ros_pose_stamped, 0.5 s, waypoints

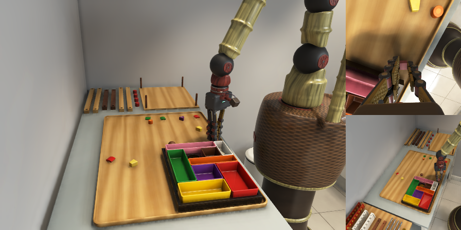R 390 225 900, -1 0 -100, -70 -71 1, 17. Base. Camera 422 1164 1379, 13 -91 -39, -99 -15 3
pose: {position: {x: 0.3900, y: 0.2249, z: 0.9003}, orientation: {x: 0.925, y: -0.381, z: -0.002, w: 0.002}}
gripper: {position: 0.0165}
base: {forward: 0.0000, left: 0.0000, turn_left: 0.000}

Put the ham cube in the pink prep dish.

pose: {position: {x: 0.4091, y: 0.2490, z: 0.9603}, orientation: {x: 0.916, y: -0.400, z: -0.002, w: 0.002}}
gripper: {position: 0.0143}
base: {forward: -0.0001, left: 0.0000, turn_left: 0.000}
